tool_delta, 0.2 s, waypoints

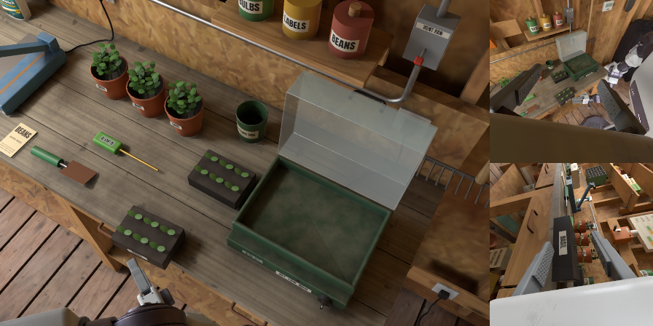R -288 1187 420, -51 5 86, -7 -100 1, 68. L -478 609 332, 83 38 41, 34 25 -91, 104. Camera 1237, -1 85 52, 100 1 0

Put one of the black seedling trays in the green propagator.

R502470509495491508500 L500500500500500500500
